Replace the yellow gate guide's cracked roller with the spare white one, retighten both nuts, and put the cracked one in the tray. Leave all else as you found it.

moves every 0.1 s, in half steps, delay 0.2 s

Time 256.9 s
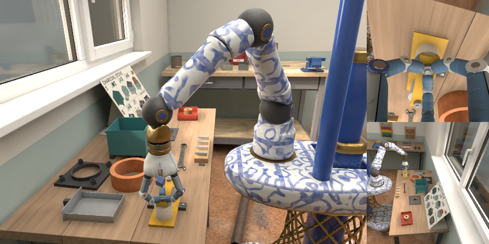C521 R487615407501600500420500560013t500485632i513507632m488507633e549507434

hold
hold
Rt500502499i497499498m503497498
Rt500499500i499500500m501500500
Ri501500500m499500500
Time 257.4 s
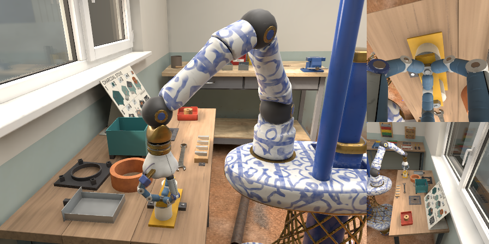C521 R487615407501600500434500575013t500485632i513507632m488507633e549507434

R500498500500494500500t500498500i501501500m498501500
R500498500500462500500t500498499i502501499m498501499
R500498500500426500500t500497499i502501499m497501499
R500500500500410500500t500498500i503501500e492494514
R500500500500406500500i502501500m497502500
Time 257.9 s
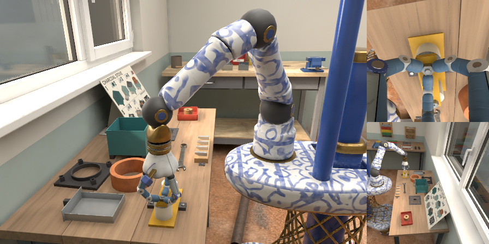C521 R487614407501600500426500567017t500483632i514508632m486508633e549507435

R502500501500406500500t500499501
R499500502500412500500
R500500500500444500500
R500498500500480500500
